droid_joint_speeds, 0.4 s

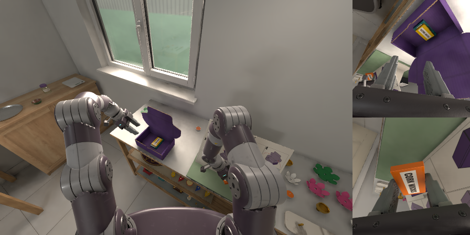R joints -7 32 32 113 114 -39 -27, 324 -283 102, -13 -60 -79, 97 7 -22, 51. L joints 18 45 -3 84 -147 -63 56, 536 232 248, 7 -50 -87, 100 5 5, 50. Torso joints 748. Base. Camera 26 2 829, 72 0 -69, 1 -100 0

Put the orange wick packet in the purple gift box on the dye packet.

[-0.64, -0.08, -0.21, 0.00, -0.12, 0.27, -0.55, 0.48, 0.00, 0.00, 0.00, 0.00, 0.00, 0.00, 0.00, 0.47, 0.000, 0.000, 0.000, 0.000]
